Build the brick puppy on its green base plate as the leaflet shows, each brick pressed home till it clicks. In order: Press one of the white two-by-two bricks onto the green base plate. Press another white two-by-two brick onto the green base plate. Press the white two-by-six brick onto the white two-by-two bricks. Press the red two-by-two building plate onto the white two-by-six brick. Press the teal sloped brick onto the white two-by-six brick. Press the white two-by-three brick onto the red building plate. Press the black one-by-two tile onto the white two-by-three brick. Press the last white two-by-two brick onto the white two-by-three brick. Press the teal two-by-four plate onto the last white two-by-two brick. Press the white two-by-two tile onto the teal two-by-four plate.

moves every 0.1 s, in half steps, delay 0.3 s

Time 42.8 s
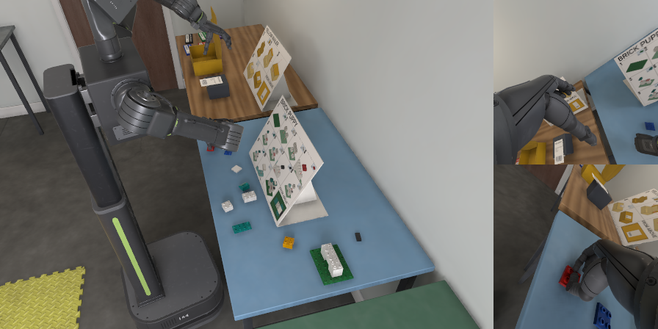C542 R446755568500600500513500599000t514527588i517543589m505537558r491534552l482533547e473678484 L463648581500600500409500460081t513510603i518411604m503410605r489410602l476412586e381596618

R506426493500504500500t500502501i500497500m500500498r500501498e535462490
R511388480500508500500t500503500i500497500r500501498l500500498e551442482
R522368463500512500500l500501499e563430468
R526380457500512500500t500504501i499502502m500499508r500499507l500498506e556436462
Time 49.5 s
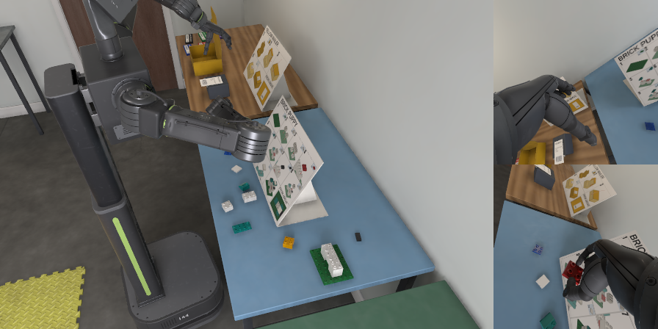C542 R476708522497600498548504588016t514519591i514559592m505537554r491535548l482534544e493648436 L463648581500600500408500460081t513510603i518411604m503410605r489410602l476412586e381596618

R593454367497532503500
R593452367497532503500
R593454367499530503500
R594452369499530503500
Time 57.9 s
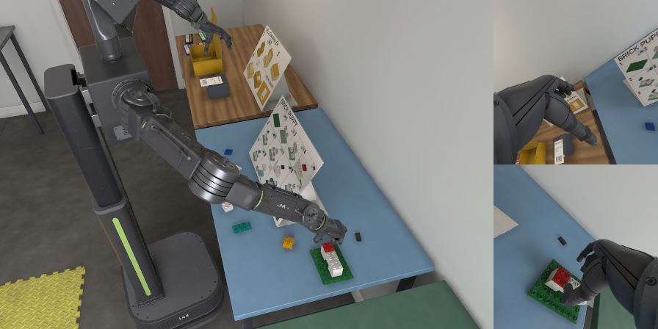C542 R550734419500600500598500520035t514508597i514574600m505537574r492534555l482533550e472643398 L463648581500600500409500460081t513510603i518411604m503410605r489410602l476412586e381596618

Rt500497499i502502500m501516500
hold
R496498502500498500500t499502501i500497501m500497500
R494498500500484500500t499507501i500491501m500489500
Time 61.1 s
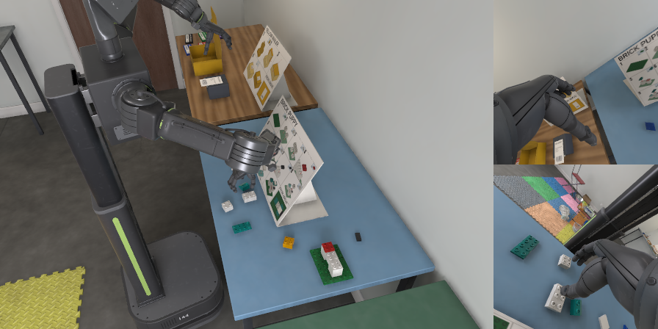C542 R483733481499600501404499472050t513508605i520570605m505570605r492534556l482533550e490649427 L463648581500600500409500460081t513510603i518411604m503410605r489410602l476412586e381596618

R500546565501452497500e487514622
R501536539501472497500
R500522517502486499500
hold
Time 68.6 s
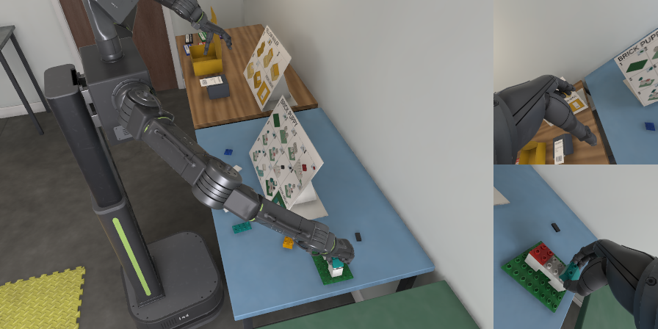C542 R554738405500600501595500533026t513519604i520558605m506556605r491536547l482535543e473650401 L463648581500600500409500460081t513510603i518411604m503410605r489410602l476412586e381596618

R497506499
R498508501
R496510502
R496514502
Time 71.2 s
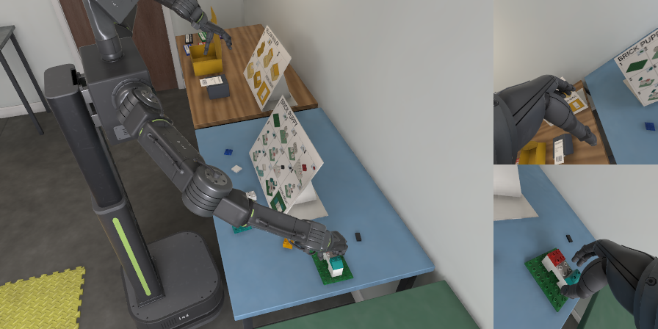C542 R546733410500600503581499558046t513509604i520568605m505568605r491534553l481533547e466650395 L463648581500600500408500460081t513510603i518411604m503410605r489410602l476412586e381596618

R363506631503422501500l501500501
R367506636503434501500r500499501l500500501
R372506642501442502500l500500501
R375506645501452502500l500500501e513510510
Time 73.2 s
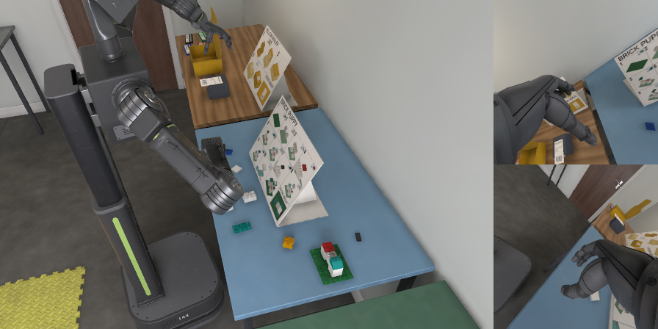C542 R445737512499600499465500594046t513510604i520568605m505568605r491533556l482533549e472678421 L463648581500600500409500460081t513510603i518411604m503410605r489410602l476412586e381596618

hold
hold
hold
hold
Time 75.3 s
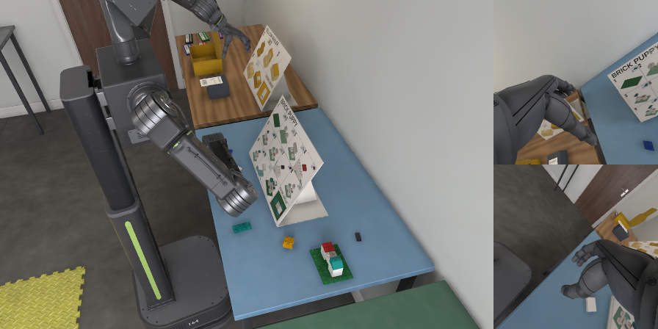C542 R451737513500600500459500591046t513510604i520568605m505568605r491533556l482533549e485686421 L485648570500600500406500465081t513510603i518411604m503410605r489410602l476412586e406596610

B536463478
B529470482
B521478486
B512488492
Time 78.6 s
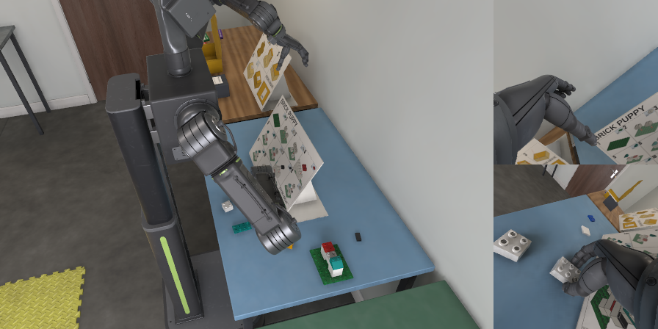C542 R490751488500600500470500595036t513515604i520563605m505564605r491534556l482532550e509689395 L530648540500600500403500477081t513510603i518411604m503410605r489410602l476412586e456596590

Rt500499500i500501500m500496500
R498496496t500510498i500495499m500497499r500500499l501500499
R497474488500508500500t502521494i499490497m500492497r500500497l501500498
R498450473500520500500t503530489i498486496m500488495
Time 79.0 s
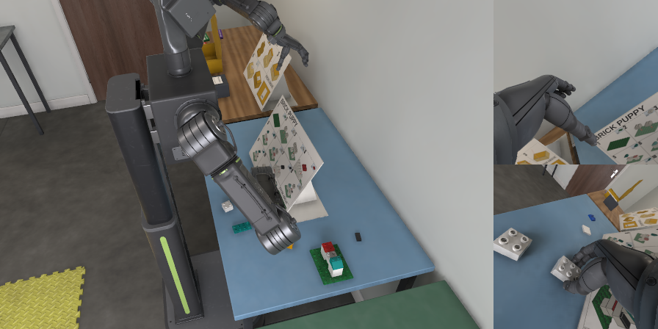C542 R490751487500600500470500596029t513518605i520559605m505560605r491534556l482532550e508690395 L530648540500600500403500477081t513510603i518411604m503410605r489410602l476412586e456596590

R501434433500548500500t503528490i498486496l501500498
R508434391500574500500t503528490i498485496m499486495r500500498l501500498
R524442357500594500500r500500498
R541452339499604498500r500500498l500500498
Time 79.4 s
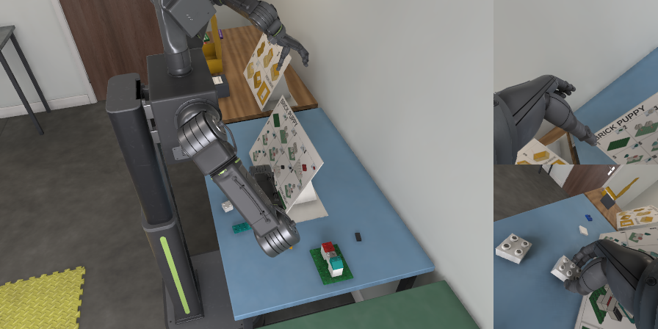C542 R490747485500600500476500597026t513520604i519559605m506559605r492534553l482532548e508689392 L531648540500600500403500477081t513510603i518411604m503410605r489410602l476412586e456596590

R568458337499604498500
R590464345499600498500m500487495r500500498l500500498
R613466359499594498500
R629468372499588498500
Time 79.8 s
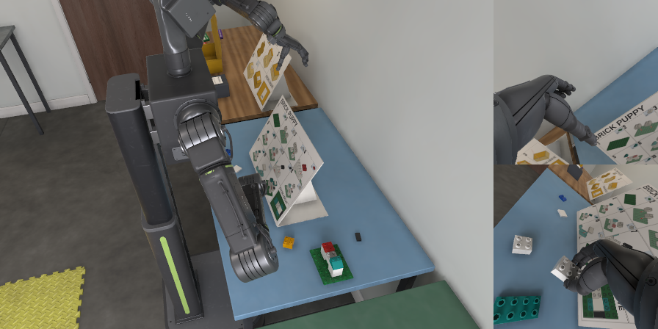C542 R494738464499600500525500597026t513520604i519559605m505558605r492534551l483533546e493682371 L530648540500600500403500477081t513510603i518411604m503410605r489410602l476412586e456596590

R645470383499582498500r500501498l500501499
R654472395499578498500
R660478405498574496500e524456490
R662484415498568496500
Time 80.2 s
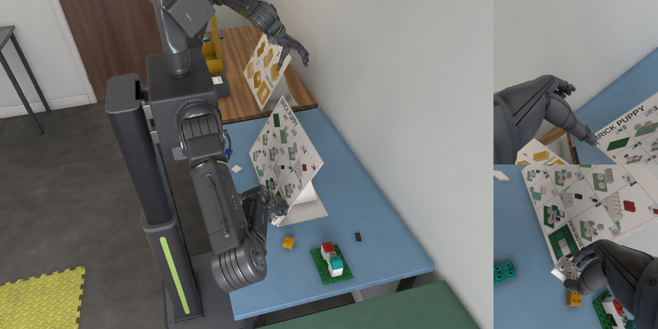C542 R511733442499600500569501572026t513520604i519558605m505558605r492534550l482533545e486665355 L531648540500600500403500477081t513510603i518411604m503410605r489410602l476412586e456596590

R649498427499560498500
R628514442499550498500t502528489r500501499l500501499
R588528462499534498500
R551536477499520498500
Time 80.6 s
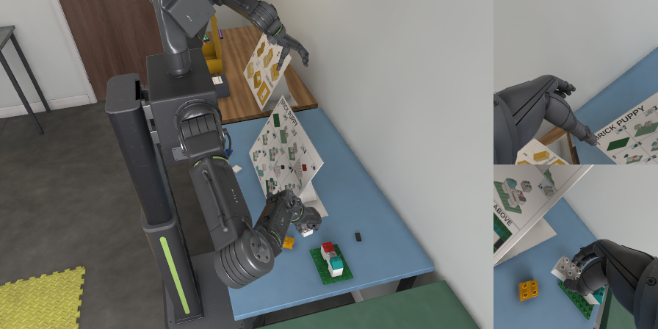C542 R536730427499600500591501540026t513520604i519558605m505558605r492535548l482534544e489656353 L530648540500600500403500477081t513510603i518411604m503410605r489410602l476412586e456596590

R521530489499510498500
hold
hold
hold
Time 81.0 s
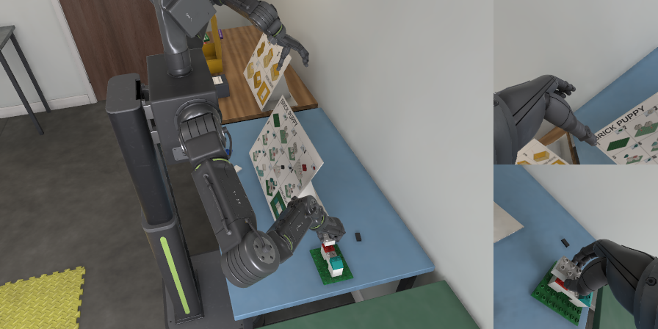C542 R550734421499600501597501523026t513520604i519559605m505559605r492536547l482534543e492660355 L531648540500600500403500477081t513510603i518411604m503410605r489410602l476412586e456596590

hold
hold
R498500496
R497502493502500499500
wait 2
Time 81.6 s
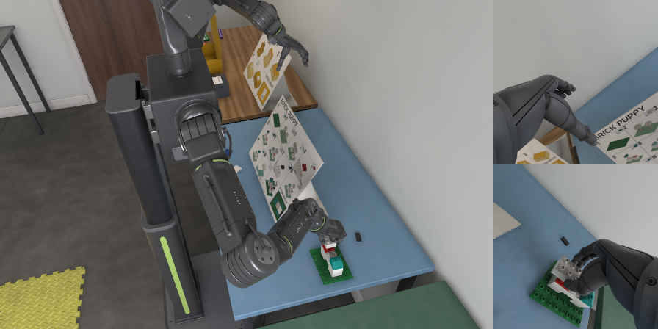C542 R551736421500600500598500522026t513520604i519559605m505559605r492536547l482534543e492662356 L530648540500600500403500477081t513510603i518411604m503410605r489410602l476412586e456596590

R497502499
R497504499
R497506499
R498508501
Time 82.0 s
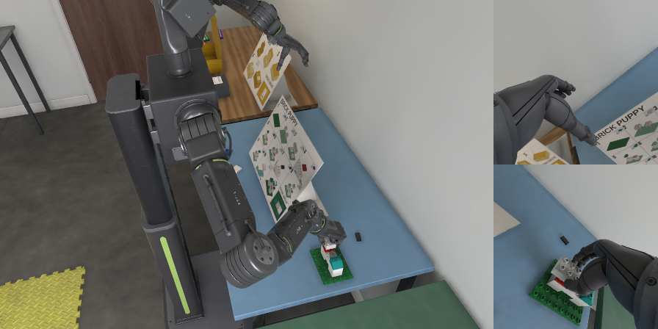C542 R551736420500600501598500522026t513520604i519559605m505559605r492536547l482534543e491662356 L530648540500600500403500477081t513510603i518411604m503410605r489410602l476412586e456596590

R498508501
R498510501
R498516501
R498520501
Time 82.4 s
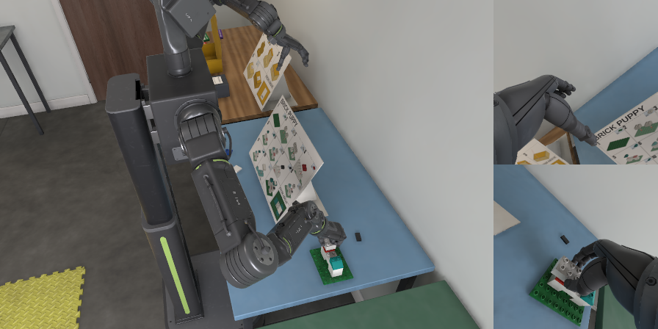C542 R551737420500600501598500522026t513520604i519559605m505559605r492536547l482534543e491662356 L530648540500600500403500477081t513510603i518411604m503410605r489410602l476412586e456596590

R497520499
R497520499
hold
hold
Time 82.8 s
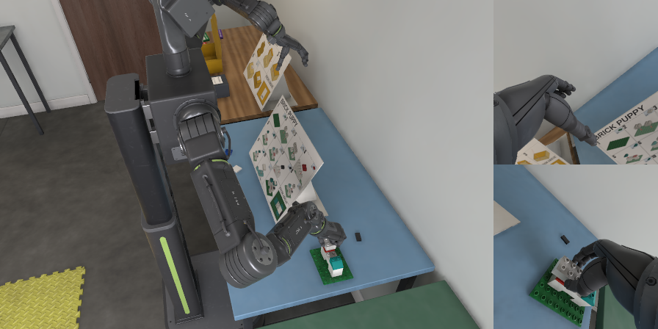C542 R551738420501600501598499522026t512520604i519558605m505558604r492536547l482534543e491663356 L530648540500600500403500477081t513510603i518411604m503410605r489410602l476412586e456596590

R497508499
R497498499
R497494499
R497492499
R496492500
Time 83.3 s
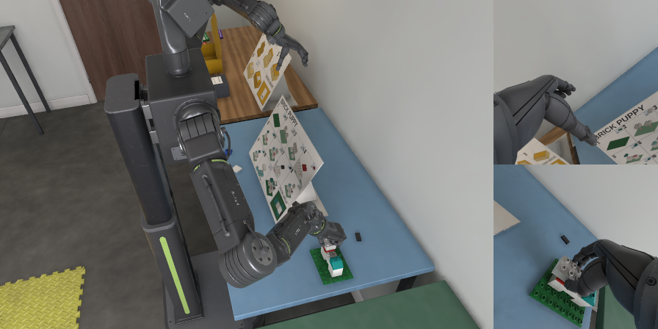C542 R551738420501600501598499522026t512520604i519558605m505558604r492536547l482534543e491663356 L530648540500600500403500477081t513510603i518411604m503410605r489410602l476412586e456596590

R496494500500502500500
R496498500
R496502502
R498504501
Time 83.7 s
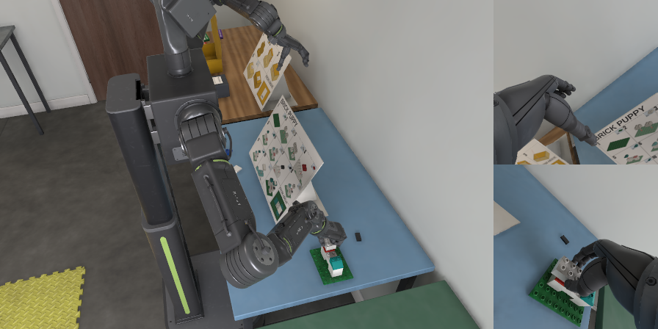C542 R551737420500600501598500522026t512520604i519558605m505558604r492536547l482534543e491662356 L531648540500600500403500477081t513510603i518411604m503410605r489410602l476412586e456596590

R498506501
R498508501
R498510501
R497514499
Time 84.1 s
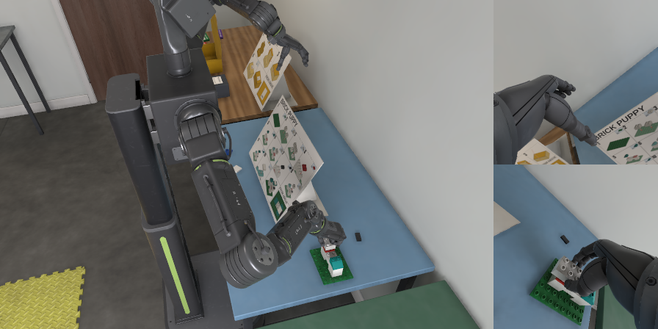C542 R550737420500600501598500521026t512520604i519558605m505558604r492536547l482534543e491662356 L530648540500600500403500477081t513510603i518411604m503410605r489410602l476412586e456596590

R497518499
R497518499
hold
hold
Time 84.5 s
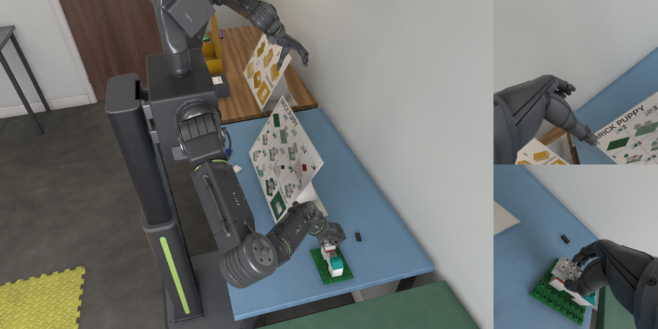C542 R550738420500600501598500521026t512520604i519558605m505558604r492536547l482534543e491663356 L530648540500600500403500477081t513510603i518411604m503410605r489410602l476412586e456596590

hold
R497508499t502515496i500493498m500494498
R497504499t500501500i500500501m500499500
R497500499t500499500i500501500m500501500
Rt500499500i500502500m500501500
R497496499t500498500m500502500
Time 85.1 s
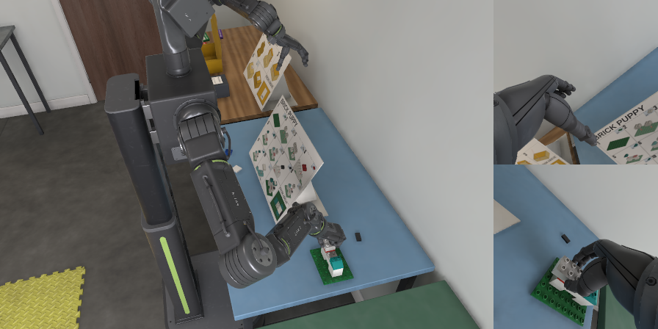C542 R550739420500600501598499521027t512519604i519558605m505558604r492536547l482534543e491664356 L530648540500600500403500477081t513510603i518411604m503410605r489410602l476412586e456596590

Rt500498500i500503500m500503500
R497488499t500491500i500508500m500509501r500500501l500500502
R498478501t500493500r500498505l500499503
R498466501m500505501l501498503
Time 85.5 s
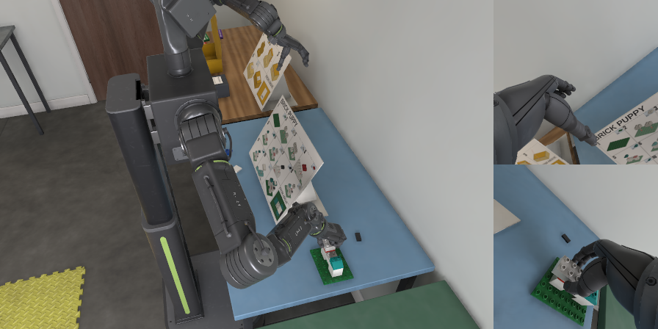C542 R550739420500600501598500521031t512517604i519561605m505561604r492536547l482534543e491663356 L531648540500600500403500477081t513510603i518411604m503410605r489410602l476412586e456596590

R498460501r500499503l501499504
R498460501498500501500i501501500r500500502l500500503
R498466501t501500501r500500502l500500503
R498476501
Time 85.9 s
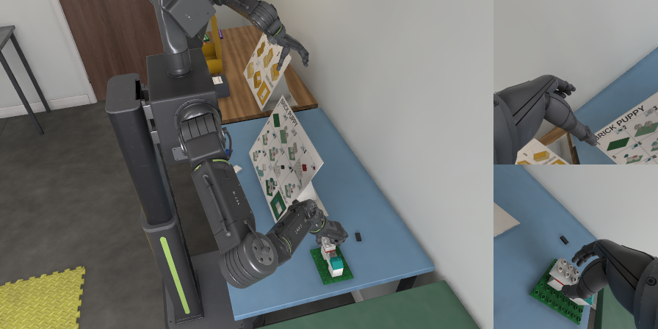C542 R550736420500600501598500521046t512510604i519568605m505569605r492534552l482533546e491662356 L530648540500600500403500477081t513510603i518411604m503410605r489410602l476412586e456596590

Rr500500502
Rl500500501
hold
Rr500500501
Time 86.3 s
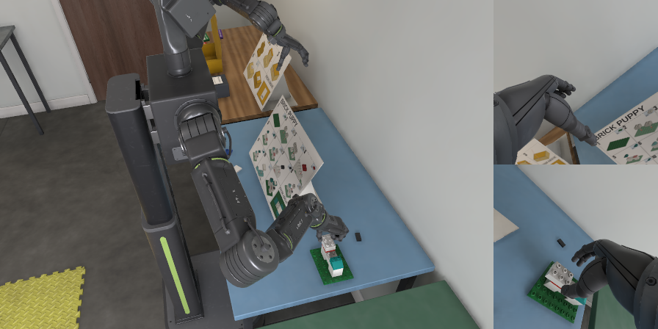C542 R550731420500600500598500521046t513510605i520569605m505568605r492534554l482533549e491659354 L530648540500600500403500477081t513510603i518411604m503410605r489410602l476412586e456596590

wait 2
Rt500498500i499503501m500496499
Rt500492500i497510501m499485491
Rt500485500i495514501m499473476
Rt500482499i495514499m500473464
Rt500487498i495511497m501485469
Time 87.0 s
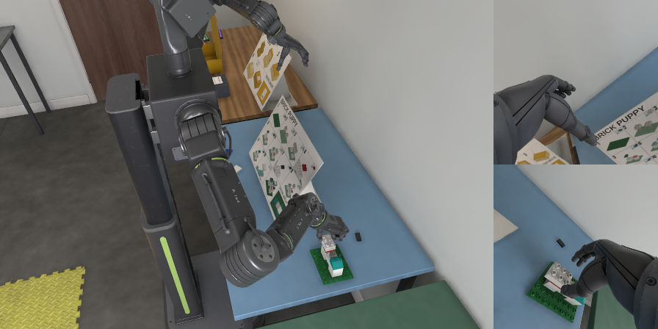C542 R550730420499600500598501521047t513509605i520571606m505566605r492534555l482533550e491658354 L530648540500600500403500477081t513510603i518411604m503410605r489410602l476412586e456596590

Ri497506498m501494481
hold
Rm500499496
Rm500500498
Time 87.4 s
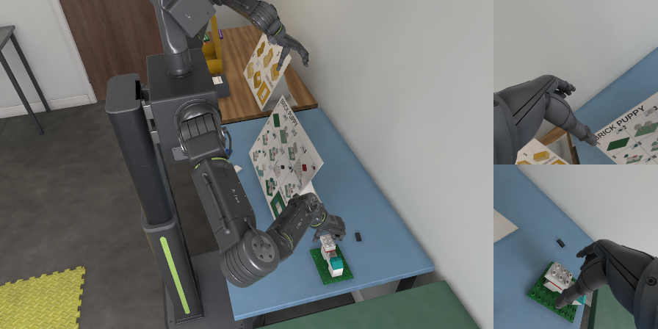C542 R550730420499600500598501521058t513491604i514587605m505537568r492534555l482533550e491658354 L530648540500600500403500477081t513510603i518411604m503410605r489410602l476412586e456596590

R500498500500498500500t500507501i500497501
R507496506500486500500t500510499i500492501
R517496510500468500500t500513494i500489496
R532496521500446500500t500513488i500488491
R547496531502428499500t500510488i500489487
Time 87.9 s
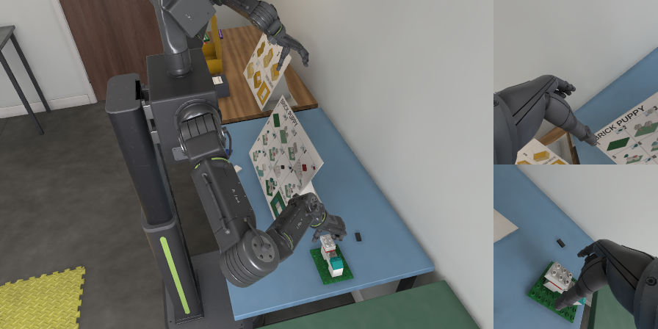C542 R550730420499600500598501521059t513491604i513588604m505536562r492534555l482533550e491658354 L530648540500600500403500477081t513510603i518411604m503410605r489410602l476412586e456596590

R561500538502416499500t500505494i500491492
R569506543501408497500t500503499i500498500m500500499r500500499
R577518546503406497500t500500499i500500498m500501500r499500500
R580528549503404497500t500500499i500501499m500501500
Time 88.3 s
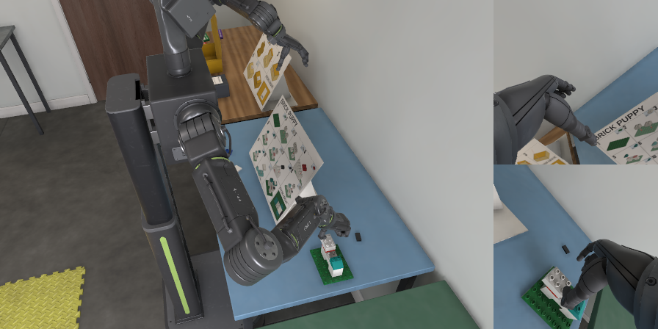C542 R554730423498600499590502544034t513508594i513572597m505536562r492534555l482533550e494658355 L530648540500600500403500477081t513510603i518411604m503410605r489410602l476412586e456596590

R581540551503404497500t500504499i500495497m500500499r500500499l500500499
R579552552503406497500t500500499i500500499m500499500r501500500l501500500
R567562548506414498500
R554566543506428498500t500505498i501495498m500500499r500500499l500500499
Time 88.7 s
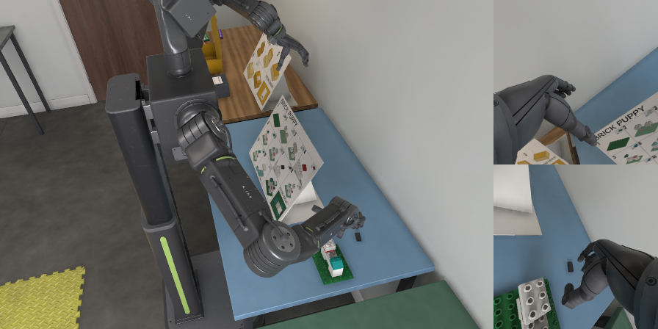C542 R564733428498600499563502578031t513510592i513569594m505537562r491534555l482533550e505661363 L530648540500600500403500477081t513510603i518411604m503410605r489410602l476412586e456596590

R534562531504450498500t500500499i500499499m500500501r500500501l500500501
R518552518501470497500t500501500l500500501
R505534507m500500501l500500501
hold
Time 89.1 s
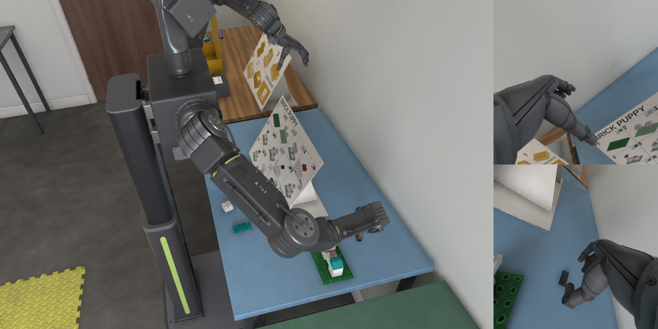C542 R578743436499600500514500599028t513511591i513567592m505536562r492534555l482533550e517672381 L531648540500600500403500476081t513510603i518411604m503410605r489410602l476412586e456596590

hold
R497502499
hold
hold
